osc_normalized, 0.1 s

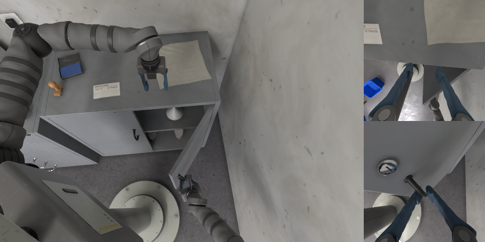R 357 -116 530, 31 50 -81, 85 -53 0, 10. L 552 172 975, -1 0 -100, 60 -80 -1, 64. Camera 240 -189 1707, 31 23 -92, 58 -81 0

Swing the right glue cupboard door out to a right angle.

[0.055, -0.140, 0.000, -0.004, 0.006, 0.008, 1.00, 0.067, 0.023, -0.037, 0.000, 0.001, 0.080, 0.01]
